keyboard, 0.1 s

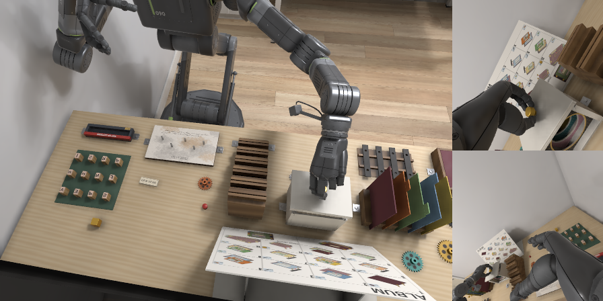R -270 458 600, 85 32 -42, -50 22 -84, 96, tips 15 -12 123, 21 106 124, 4 106 125, -13 107 122, -28 104 102. L 221 699 278, 20 91 -36, 46 23 85, 15, tips 14 -31 124, 24 -61 125, 6 -62 126, -10 -43 56, -22 -42 51. Base. Camera 860, -3 87 49, 100 3 0

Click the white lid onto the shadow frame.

L> f1 x15
